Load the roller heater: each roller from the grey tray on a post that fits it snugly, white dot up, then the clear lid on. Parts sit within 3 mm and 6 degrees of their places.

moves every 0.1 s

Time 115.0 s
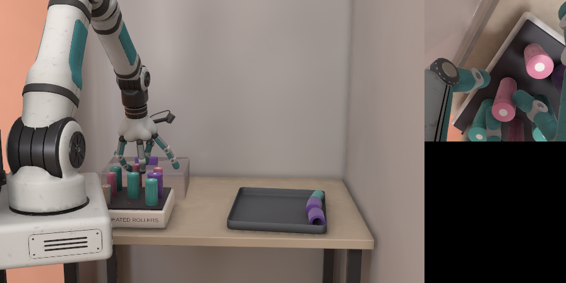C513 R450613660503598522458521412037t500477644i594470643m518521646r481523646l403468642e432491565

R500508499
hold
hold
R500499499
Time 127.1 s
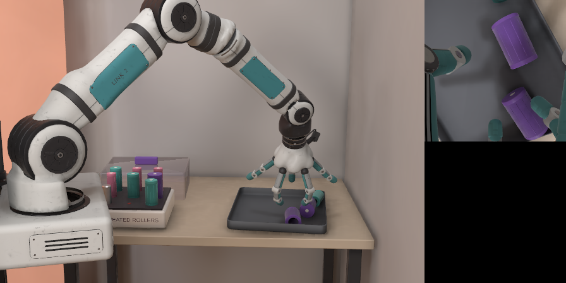C513 R552623634504593537491537408088t500448647i608465634m530541647r469542647l388464630e478510561

R500515499
R500519499
R499517499t500502500i505498496m499499500r501498500l499500499
R499513499t500503499i504499496m498498499l500500499
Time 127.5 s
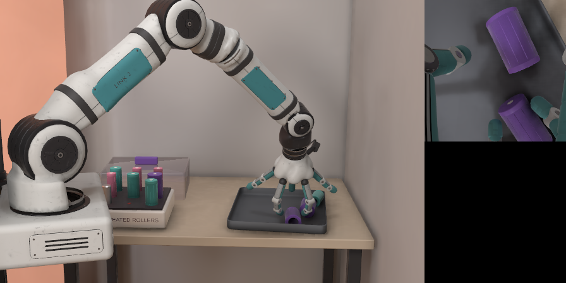C513 R552630634504593538491538408087t500448647i609465633m530541647r470542647l388464630e481514562

R499508499t500502500i504499496m499499500l499500499
R499504499t500501500i502499498l497499497
hold
hold
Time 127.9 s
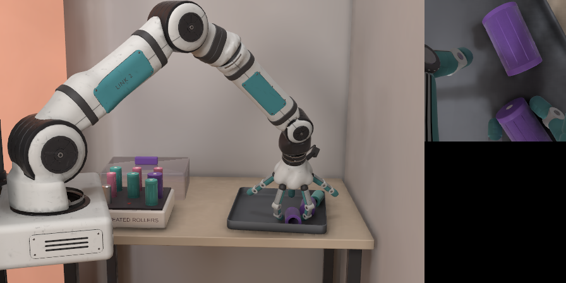C513 R552633634504593538491538408084t500450647i613463629m529540647r470541647l389464631e482515563

Rt500502500m499498500r501498500l498499498
Rt500505500m497496500r503496500
Rt500505500m497496500r503496500
Rt500502500m499499500r501499500
Rt500503499i498501502m498498499r502498499l501500500
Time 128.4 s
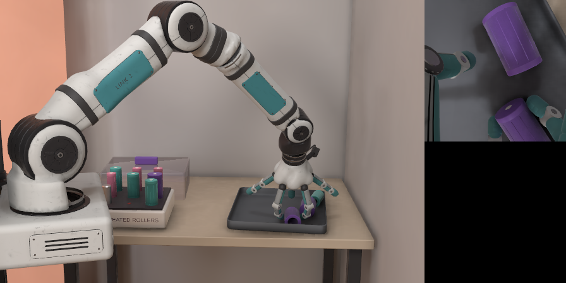C513 R552633634504593538491538408076t500455647i613463629m527537647r472537647l388463630e481515563

Ri497501503m499498499r502498499l502501502
Rt500503499i496501503m498498499l502501502
Rm499498500
Rt500501500i498501502l501500500
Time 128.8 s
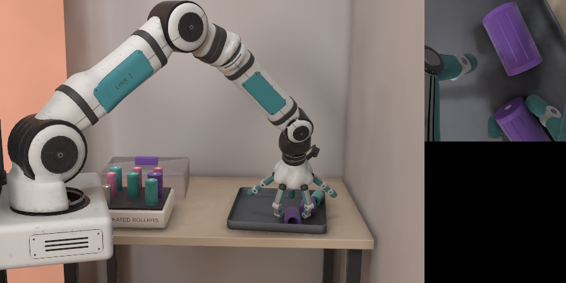C513 R552633634504593538491538408072t500457646i609465633m526536646r473536646l391465633e481515563

Ri497501502
hold
R500498499i498501502
R500495498i499500501
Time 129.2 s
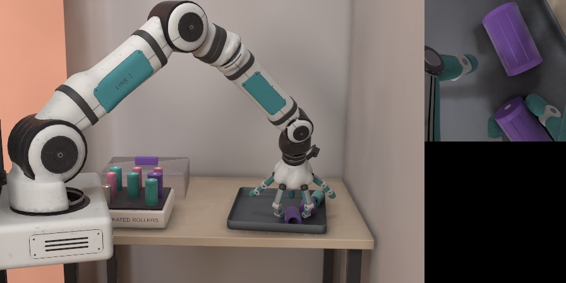C513 R552633634504593538491538408071t500458646i606465635m527535646r473536646l396466637e482515563

R499491497
R499487498i500500499
R499485498i500501500
R500485499i501500500
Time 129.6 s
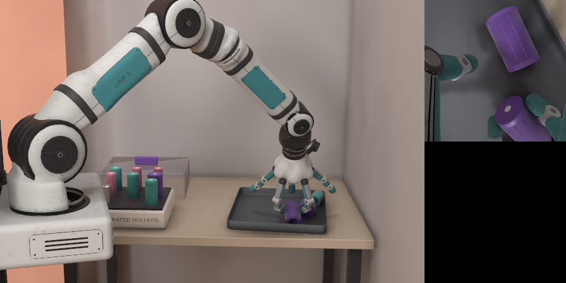C513 R552629633504593538491538408071t500458646i605466635m527535646r473536646l396466637e480512561

R500486499501500500500
R499489497508500500500
R498491495515500499500t500501500i500500499m498499500r502498500
R499492493518500499500t500499500i506498494m499500500r502499500l491497492
